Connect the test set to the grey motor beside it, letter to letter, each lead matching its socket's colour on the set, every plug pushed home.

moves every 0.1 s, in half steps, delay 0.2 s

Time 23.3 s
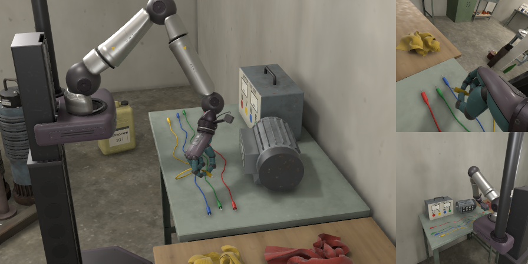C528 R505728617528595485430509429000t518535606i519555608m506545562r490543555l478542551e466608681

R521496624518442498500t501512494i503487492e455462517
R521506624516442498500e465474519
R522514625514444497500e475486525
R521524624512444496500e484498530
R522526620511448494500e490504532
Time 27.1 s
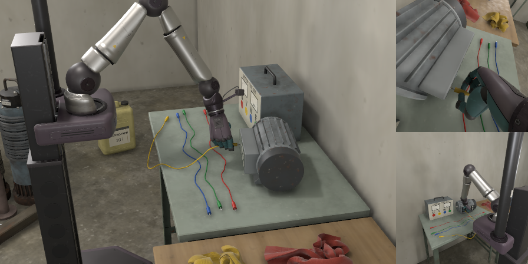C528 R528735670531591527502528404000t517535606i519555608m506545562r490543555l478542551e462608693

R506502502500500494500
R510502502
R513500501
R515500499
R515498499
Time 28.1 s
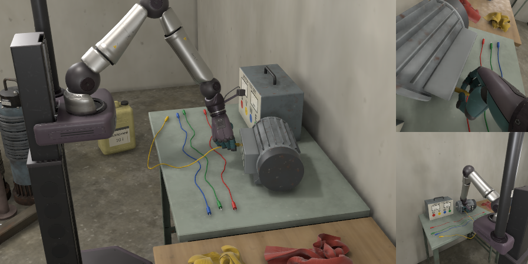C528 R531736671533590527502527404000t517536606i519555608m506545562r490543555l478542551e463609694

R530496501
R501500498
hold
hold
R501498498
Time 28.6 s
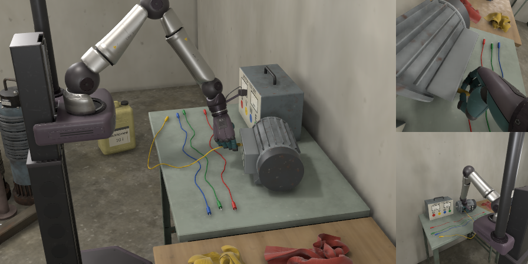C528 R532736671534590527502527404000t515536605i519555608m506545562r490543555l478542551e463610694

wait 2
R498498499
R494496498
hold
Rt505523484i506477482
R496498499i506477481
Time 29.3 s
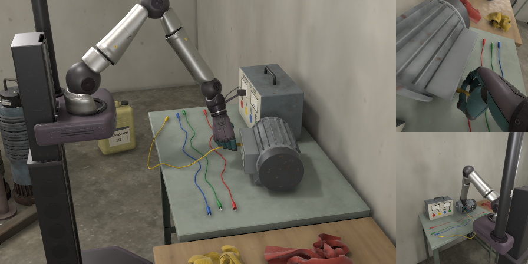C528 R531736671534590527502528404000t516536606i519555608m506545562r490543555l478542551e462609694

Rt505525482i506476480
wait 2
Rt502513492i503486491
Rt500499500i500499500
R498498499t500498500i500502500
R501498498t500496500i500504499
R499494497t500490500i499511499m500499503r500499502l500499501
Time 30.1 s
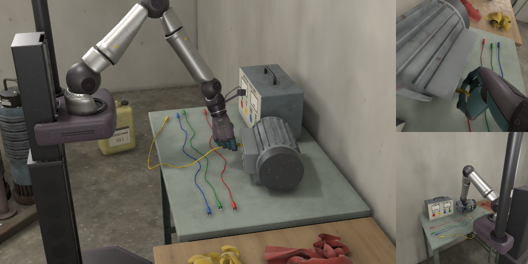C528 R531736671534590527503528404001t516535606i518556609m506545562r490543555l478542551e462609694

R495488496t499485499i498519498m500498507r500498506l501497503
R485474494t500489501i498514499m500498507r500499504l501498506
R476458491i499506500m500499507r500498506l501499504
R466446478497506501500t501499501m500500505r500499505
R458442460496516505500m500501504l500500502
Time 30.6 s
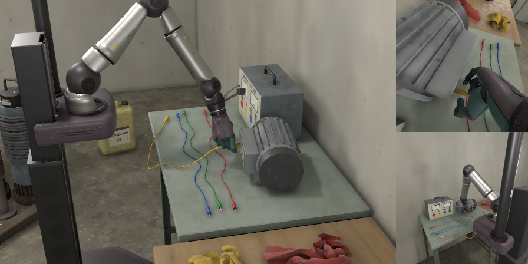C528 R530733670534590527503528404023t515520606i517574607m506543569r490542560l478540555e460606693

R459446435490530509500i500499500
R465454413487542512500r500500502
R475468394485552516500l501500502e512500475
R484480382485560516500e533516470
R493494375490564515500e551530462
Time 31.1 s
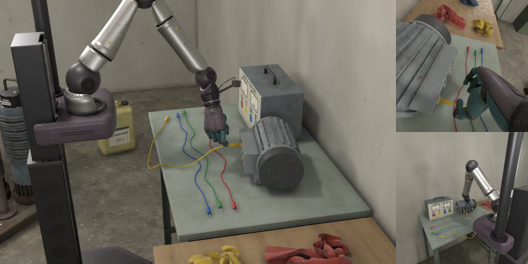C528 R522723658533593516484522404024t516520607i517573608m506544574r490540565l478540558e455600690

R497504374492566514500l500499501e562544456
R501514376497568514500
R505524377498568512500
R510536386496568509500
R515550396493568506500
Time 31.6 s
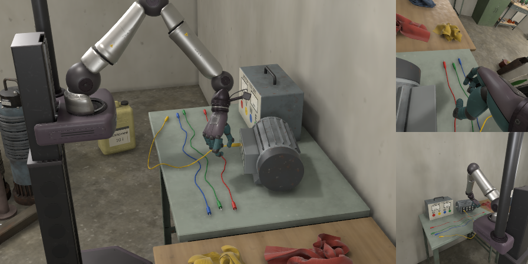C528 R521723632524597495439512422023t516520607i517573608m506544574r490540566l478539560e467609680

R521564412489566502500
R523574423487562499500
R521574440487552499500
R518566453490540498500
R511550472492524499500
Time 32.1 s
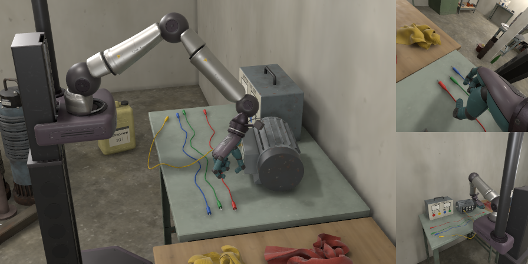C528 R525735611515597479409506459023t516520607i517573608m506544574r490540566l478539560e483631669

R505532487496512499500
R500516496
hold
hold
hold
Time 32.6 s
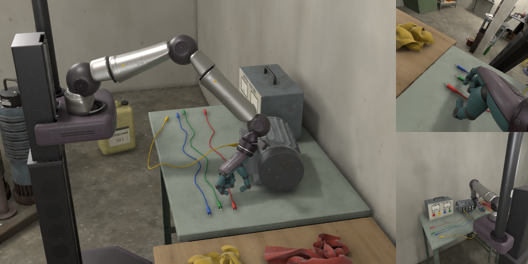C528 R527744606512596473404504473023t516520607i517573608m506544574r490540566l478539560e486641665

hold
hold
R499498502
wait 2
R496504494t501505500i501495500
R494512487498498499500
R490524477i501495500
R488530470498496499500t500502500i500495500
R490532470t500502500i500495500
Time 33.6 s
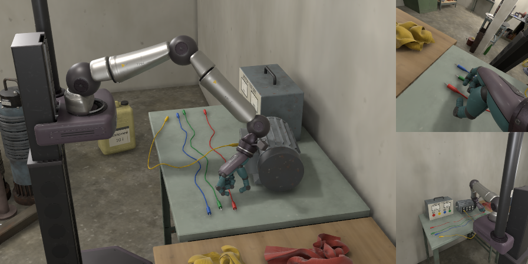C528 R527745605512596473404505472017t517524607i517569608m506544574r490540566l478539560e486642665

R493528478i500495500e508524479
R496522488t500503499i500495500e506520485
R498516495t500504499i500495500e504514491
Rt500504500i500495500e502508494
R498506499t501504500i501495500
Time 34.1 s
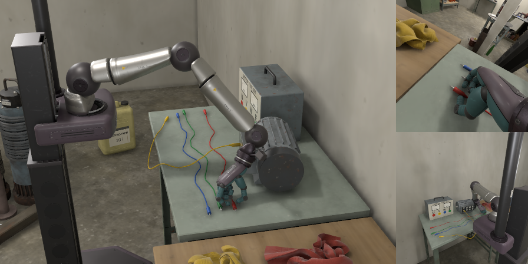C528 R525751600513595473404504471010t517528606i518562608m507544574r490540566l478539560e487646661

Ri501495500
R498502499t500504500i500495500
R498502499t500503499i500496498
Rt502514492i503487491m500500498r500500497l501501498
R498504499t503523485i505480483m500500497
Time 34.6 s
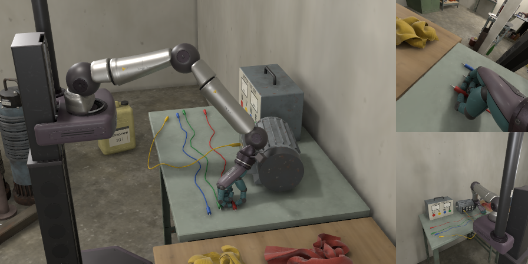C528 R525752600513595473404505471002t518532607i519556608m507544574r490540566l478539560e488646661

Rt503524484i505478482m500500497r500500497l501501497
Rt504525484i506476482m500500497r500500497
Rm500500497r500500497l500500498
Rm500500497r500500497l500500498
Rm500500497r500500497l500500498
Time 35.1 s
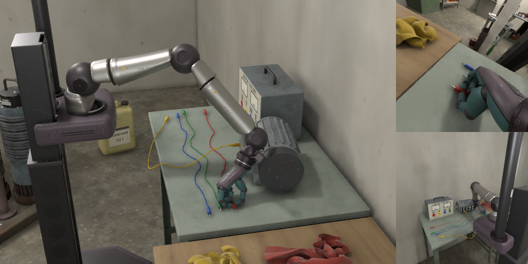C528 R525752600513595473404504471000t518535605i519555607m507544570r490540562l479540556e488647661

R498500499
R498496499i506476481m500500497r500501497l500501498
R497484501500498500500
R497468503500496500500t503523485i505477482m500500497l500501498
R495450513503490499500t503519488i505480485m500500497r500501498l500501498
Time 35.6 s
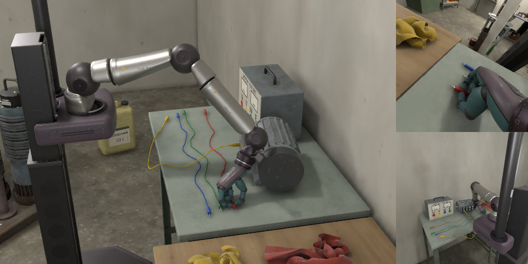C528 R525752600513595473404504471000t518536605i519555608m507544565r490541558l478540553e487646661

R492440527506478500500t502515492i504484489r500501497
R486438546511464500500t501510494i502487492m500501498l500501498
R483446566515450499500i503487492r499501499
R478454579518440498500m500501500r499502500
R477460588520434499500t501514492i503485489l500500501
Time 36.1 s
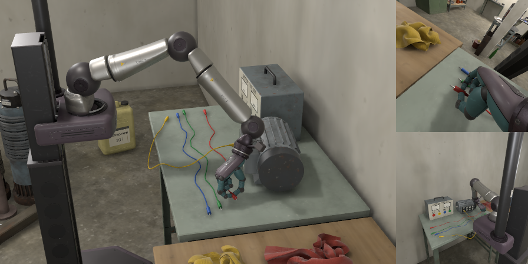C528 R524742605517596479410506457000t518535606i519555608m507545562r490542555l478542550e483631668

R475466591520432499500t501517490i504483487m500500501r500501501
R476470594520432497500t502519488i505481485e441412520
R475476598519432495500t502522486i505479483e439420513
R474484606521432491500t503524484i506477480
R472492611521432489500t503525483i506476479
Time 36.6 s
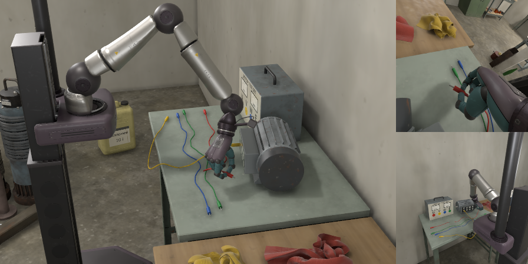C528 R520734625523597503440516422000t518535606i519555608m507545562r490544556l478542551e471611674

R471498618520434486500
R476504611520438486500t503523484i506477481
R487508600518446488500t502521486i505479483
R501512575514458491500t501517490i504482487m500501499r500500498l500500499
R515514551509472493500t500512493i503486490
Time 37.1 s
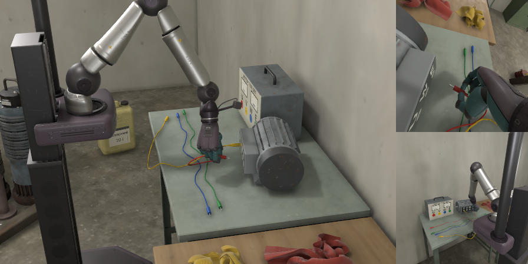C528 R515733650523593528485532406000t518535606i519555608m507545562r490544556l478542551e461601677

R521514528506484496500t501511494i503487491r500500499
R522510511m500499500l501500500
R514508503
hold
hold
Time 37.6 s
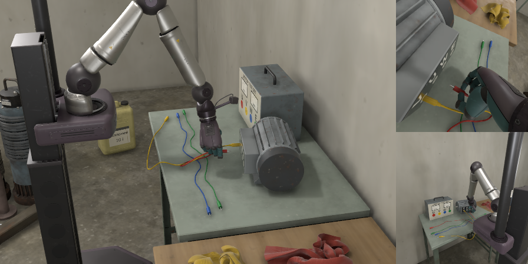C528 R518736659521590537503538407000t518535606i519555608m507545562r490543555l478542550e462602677

hold
R499498497
hold
hold
R499498497
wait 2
R522498500500498500500
R542498503
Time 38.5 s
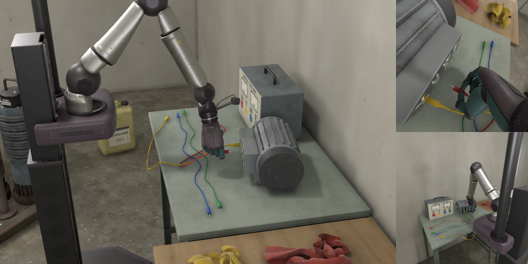C528 R519736659521590537503538407000t518535606i519555608m507545562r490543555l478542550e463603676

R546498503
R532498502
R519498501
R513498501
R509498499
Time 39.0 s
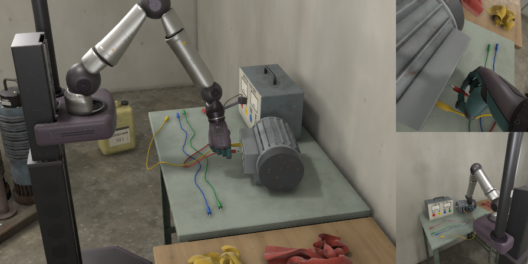C528 R526736660521590537503538407000t518535606i519555608m507545562r490543555l478542550e465605675

hold
hold
Rt501514493i504485489m500500501r500500501l500500501
Rt501517490i504482486
Rt502519488i505480484
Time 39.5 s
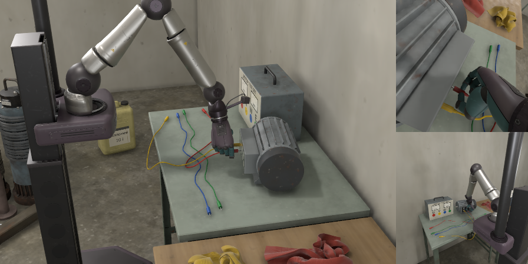C528 R527736660521590537503538407000t518535606i519555608m507545562r490543555l478542550e465605675

R501500498t502515492i504484488m500501499r500500499l500500499
R503498499501500498500t501511495i503487491
R507498498t501512494i503486490l501500500e505502493
R511498498t502515492i504483488m500500501e505502493
R515498499t502518489i504481485m500499501r500500501e507504494
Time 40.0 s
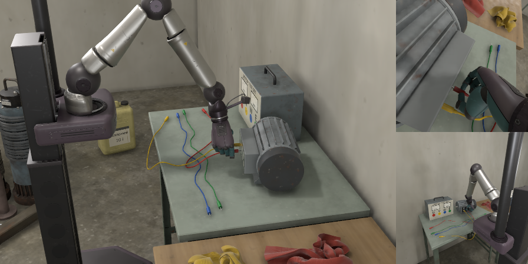C528 R528736660521590538504538407001t517535606i519555608m507546561r490543555l478542550e466605675

R515498499t503520488i505479483e506506496
R517496500t504523485i506477480e506506496
R519496501t505525483i506476478e506506496
R522496500e507506494
R523498501e507508494
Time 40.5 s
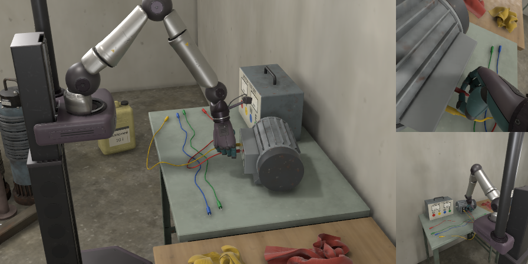C528 R530736660521590538503538407000t516535606i519555608m507545562r490543556l478542551e467606674

R524498499t505524484e507508494
R528498500t505525483i506476480e508508495
R501500498500500500500
hold
R496500499
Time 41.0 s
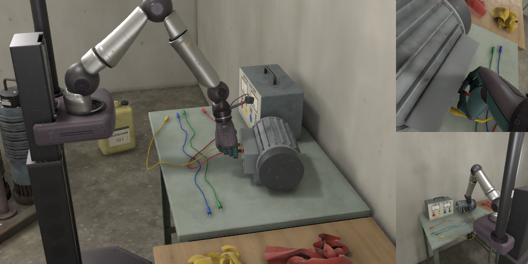C528 R531736660521590537503538407000t514536606i519555608m507545562r490543556l478542551e467607673

hold
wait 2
R496498499501498498500
R494498498
hold
R494498498t505521486i505478483
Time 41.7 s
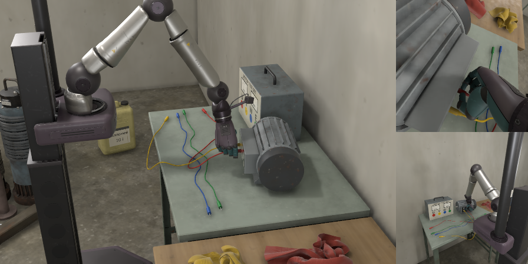C528 R531736660521590537504538407000t515536606i519555609m507545562r490543556l478542551e467606674

Rt504517489i504482486m500501498r499501498l500500499
Rt503513492i503486490
Rt502512493m500500499r500500499
Rt502515490i503484488m500500501
Rt501508496i502491495m500500501
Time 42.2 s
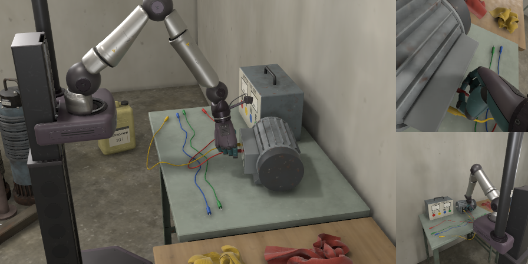C528 R530736660521590538504538407000t516535606i519555609m507546561r490544554l478542550e467606674

Rt500501500i500499500m500501500
R498498499t500498500i500502500m500500499
R500500500t500496501i499504500
R500498500t499490500i498512499m500499503r500499502l501499502
R499492497t498483500i497519498m500497507r500499504l501498505
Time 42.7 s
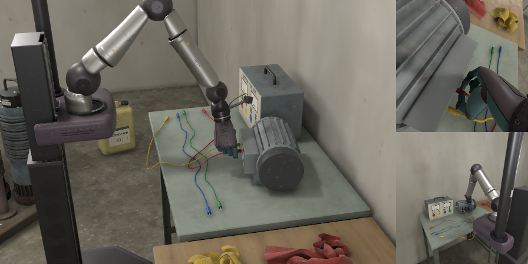C528 R530736660521590538504538407004t517533606i519557609m507546561r490543555l478542550e467606674

R493478495t500488501i498514499m500500507r500498507l501497505
R482464491t501496499i499506499m500500506r500499504l500498505
R472454485498504499500m499500506r500497504
R461450474496512500500r500498504
R456458464493524502500t500501500m500499504l501500502
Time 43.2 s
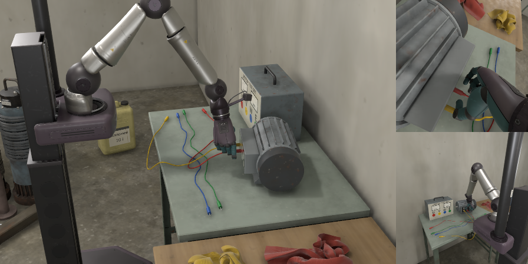C528 R528731658522590537504537407024t516520606i517574607m506544570r490541561l478539556e463602673

R456474448490538505500
R461492440485550505500r500501501
R467508429483560506500r500501501l500500502
R473516427481566505500r500501501
R474520423481568505500e537544525
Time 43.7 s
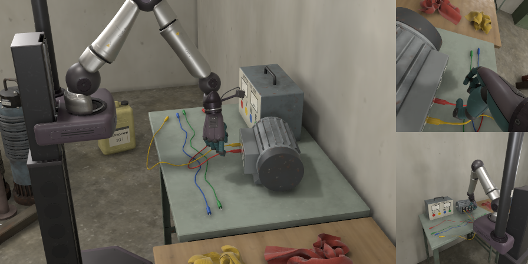C528 R520726649527593525481531407023t516520606i517574607m506543574r490540565l479539558e458599676

R474520423481568505500e541550516
R475522420480568507500e547554507
R477524416480570507500e551562501
R476526413480570507500e555566491
R475526411481568505500e555570481
